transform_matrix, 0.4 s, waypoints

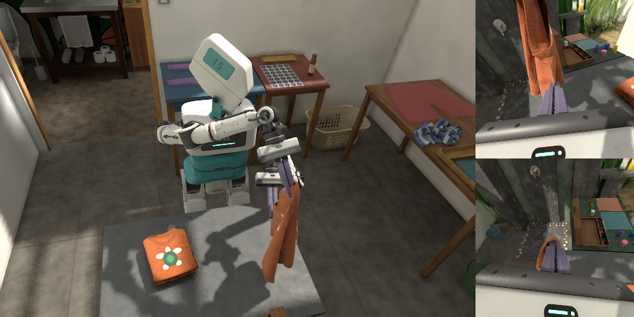R 607 116 1299, 74 14 -65, 0 -98 -21, 3. L 505 124 1052, 87 -18 -47, -20 -98 0, 2. Base. Camera 1205 -251 2069, -70 21 -68, 24 97 6
right matrix: 0.668 0.004 0.745 0.607 -0.155 -0.977 0.144 0.116 0.728 -0.211 -0.652 1.299; gripper: 0.003
left matrix: 0.459 -0.203 0.865 0.505 -0.096 -0.979 -0.179 0.124 0.883 -0.001 -0.469 1.052; gripper: 0.002
base: 0.000 0.000 0.000

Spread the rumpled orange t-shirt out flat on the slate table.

right matrix: 0.667 0.004 0.745 0.607 -0.155 -0.977 0.145 0.116 0.729 -0.212 -0.651 1.299; gripper: 0.005
left matrix: 0.457 -0.210 0.864 0.505 -0.099 -0.978 -0.186 0.124 0.884 -0.001 -0.468 1.052; gripper: 0.000
